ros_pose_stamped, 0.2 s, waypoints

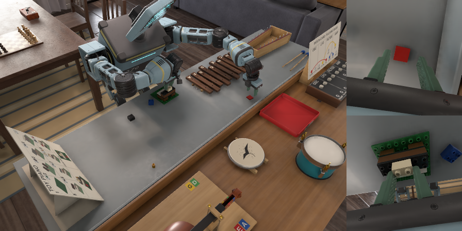R 343 54 91, -25 -2 -97, 11 -99 -1, 30. L 659 451 57, 2 26 -97, 100 -9 0, 47. Base. Camera 1292 -659 1039, -55 44 -71, 62 79 0
right_pose: {position: {x: 0.3430, y: 0.0537, z: 0.0909}, orientation: {x: 0.990, y: 0.053, z: -0.128, w: 0.002}}
right_gripper: {position: 0.0303}
left_pose: {position: {x: 0.6591, y: 0.4509, z: 0.0568}, orientation: {x: -0.733, y: -0.667, z: -0.096, w: 0.089}}
left_gripper: {position: 0.0473}
base: {forward: 0.0000, left: 0.0000, turn_left: 0.000}

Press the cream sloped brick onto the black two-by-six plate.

right_pose: {position: {x: 0.3387, y: 0.0532, z: 0.0859}, orientation: {x: 0.990, y: 0.053, z: -0.128, w: 0.002}}
right_gripper: {position: 0.0000}
left_pose: {position: {x: 0.6592, y: 0.4510, z: 0.0566}, orientation: {x: -0.733, y: -0.668, z: -0.095, w: 0.088}}
